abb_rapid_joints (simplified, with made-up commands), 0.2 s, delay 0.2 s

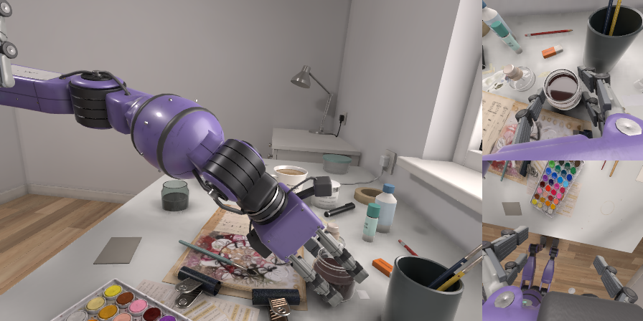R joints 151 75 -86 104 -62 99 -117, 547 -126 315, 0 0 -100, 0 -100 0, 128. L joints 118 34 -89 41 -125 54 72, 951 117 43, 67 24 -70, 34 -94 0, 70. Torso joints 270. Camera 834 -282 324, -11 96 -26, 99 13 5
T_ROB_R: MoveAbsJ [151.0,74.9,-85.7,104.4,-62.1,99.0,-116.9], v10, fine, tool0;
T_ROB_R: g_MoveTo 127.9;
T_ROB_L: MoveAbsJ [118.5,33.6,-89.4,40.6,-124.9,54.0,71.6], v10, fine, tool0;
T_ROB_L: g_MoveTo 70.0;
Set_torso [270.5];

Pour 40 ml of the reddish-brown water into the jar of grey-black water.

T_ROB_L: g_MoveTo 60.4;
